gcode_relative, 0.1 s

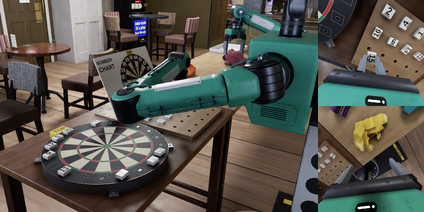R 393 -480 255, -1 0 -100, -48 -88 0, 110. L 454 54 83, 0 -1 -100, 29 -96 0, 25. Base. Camera -64 1085 545, 47 -80 -37, -86 -52 2

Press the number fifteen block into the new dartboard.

T2 G91 G1 X0.1 Y19.3 Z-0.3 A0.1 B0.0 C7.2 S0.0
